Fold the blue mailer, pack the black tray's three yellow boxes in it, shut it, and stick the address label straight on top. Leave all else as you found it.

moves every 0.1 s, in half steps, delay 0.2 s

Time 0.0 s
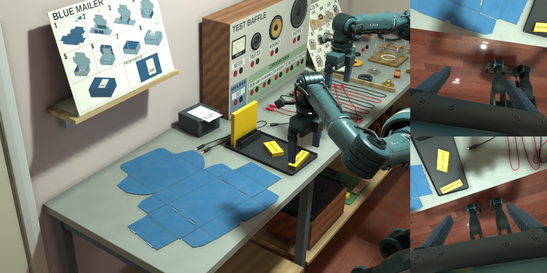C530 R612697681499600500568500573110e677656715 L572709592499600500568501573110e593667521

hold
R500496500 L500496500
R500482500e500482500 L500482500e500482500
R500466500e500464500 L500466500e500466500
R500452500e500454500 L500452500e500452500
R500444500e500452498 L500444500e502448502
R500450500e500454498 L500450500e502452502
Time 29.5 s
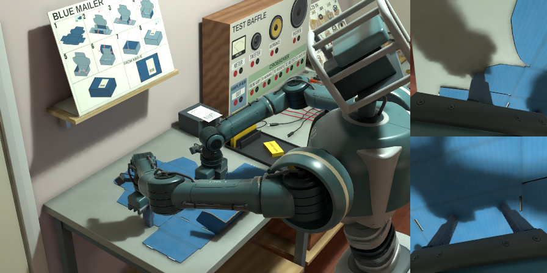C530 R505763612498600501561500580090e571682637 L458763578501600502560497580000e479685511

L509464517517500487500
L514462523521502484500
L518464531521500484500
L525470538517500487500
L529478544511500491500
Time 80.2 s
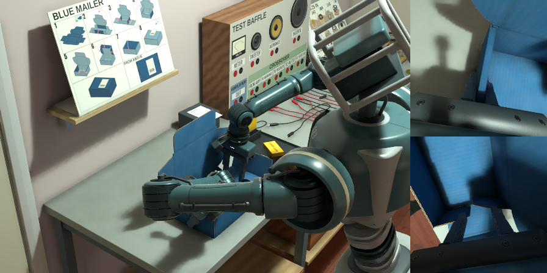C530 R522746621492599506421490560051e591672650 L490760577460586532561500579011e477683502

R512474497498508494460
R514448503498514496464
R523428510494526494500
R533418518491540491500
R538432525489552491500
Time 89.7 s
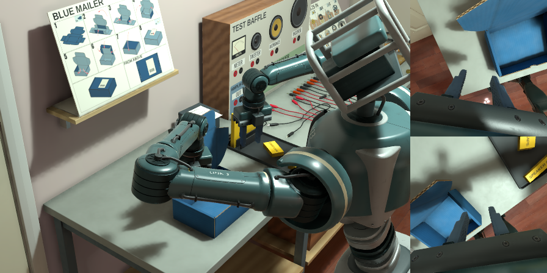C530 R536719637499600501596501528041e608660655 L486715559496600507597503523050e477654482

R494496611500548500500 L489478491487518493500
R494504613502546500500 L496490494
R494506613502546500500e492500499 L498498498
R494506613502548500500
R493506615502548502500
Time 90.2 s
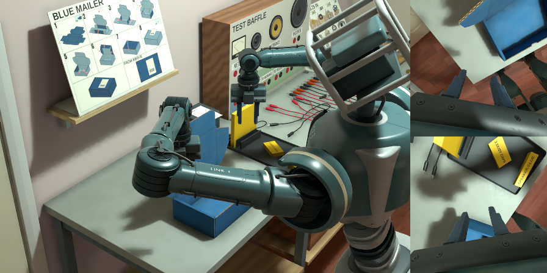C530 R536719663501600499599499489041e610661655 L484710558500600500599500512050e477653484

R493508617502548502500
R492506611502544500500
R491504599502540500500
R492502587502534500500
R493502573502528500500
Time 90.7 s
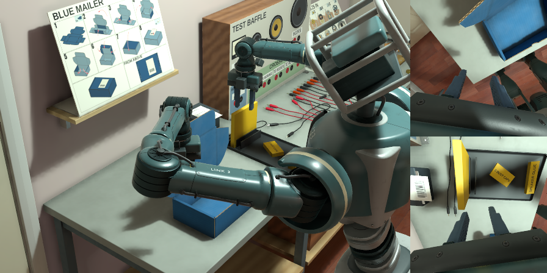C530 R535720691500600499587499450041e599664653 L484711558500600500599500513050e477653484

R494502557504522502500
R495502535504514502500
R497502516502506500500
hold
hold
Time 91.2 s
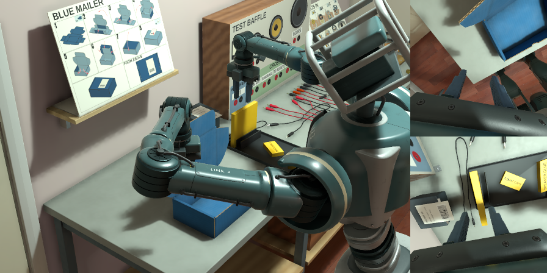C530 R535720703500600500577500436041e583667646 L484711558500600500599500513050e477653484

R500500500
hold
hold
hold
hold
hold
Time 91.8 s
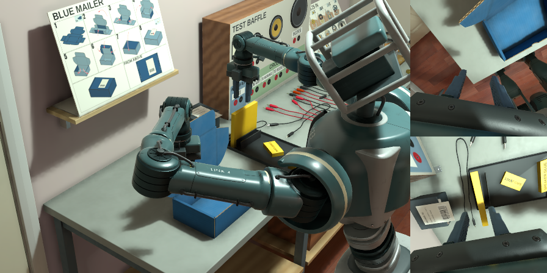C530 R535720703500600500577500436041e583667646 L484711558500600500599500513050e477653484

hold
L500502500
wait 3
R506518502
R512536503500502500500
R512554503
R506558502
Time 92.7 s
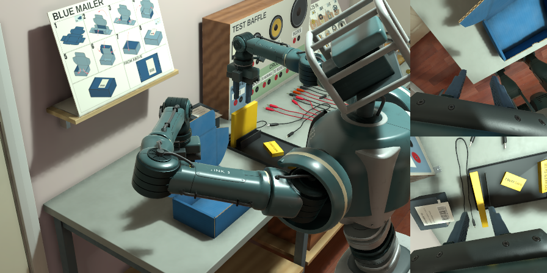C530 R536724704500600500577500436041e586668648 L484711557500600500599500513050e477653484

R502556500
R500544500
R500524500
R500508500
hold
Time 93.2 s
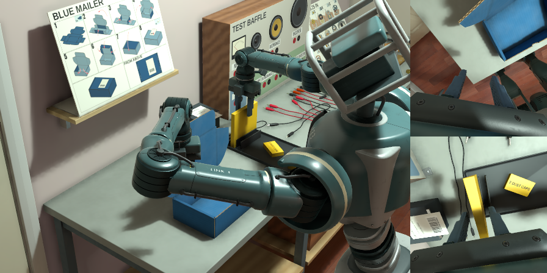C530 R537736704500600500576500435041e586674648 L484711558500600500599500513050e477653484

R500500500500500500497
hold
R500500500500500500497
hold
R500500500500500500497
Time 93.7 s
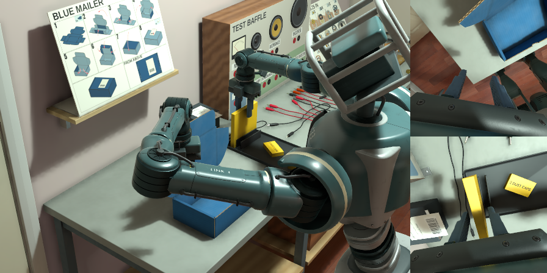C530 R537736704500600500576500435035e586674648 L484711558500600500599500513050e477653484

hold
R500500500500500500497
hold
R500500500500500500497
hold
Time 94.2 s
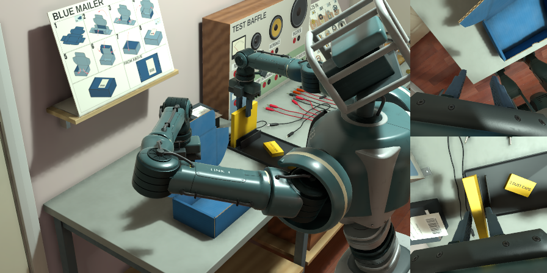C530 R537736704500600500576500435029e586674648 L484711558500600500599500513050e477653484

R500500500500500500497
hold
R500500500500500500497
hold
R500500500500500500497
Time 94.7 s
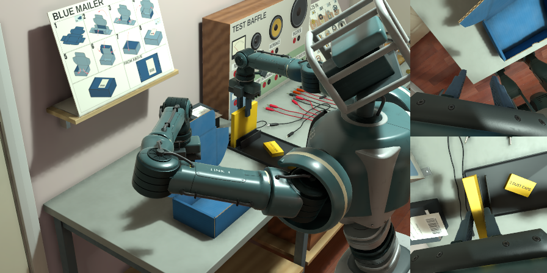C530 R537736704500600500576500435020e586674648 L484711558500600500599500513050e477653484

hold
R500500500500500500497
hold
R500500500500500500497
hold
